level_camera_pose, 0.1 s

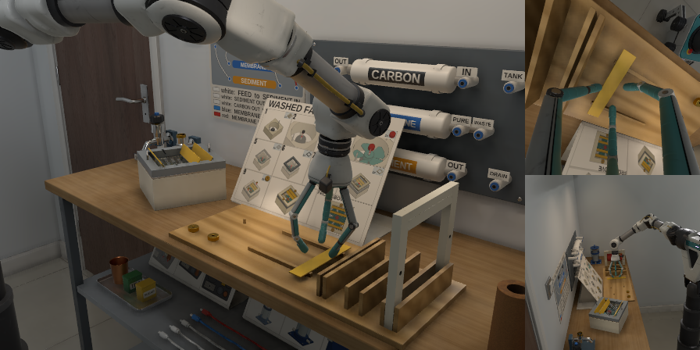R 111 463 918, -9 99 9, -72 -12 68, 48, tips 0 -30 200, 26 15 200, -27 15 200. Base. Camera 513, 0 32 95, 100 1 0
R528616479491599509428488568048t500500500i500500500m500500500 B500500500

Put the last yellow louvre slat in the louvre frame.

R528620479491599509428488568048
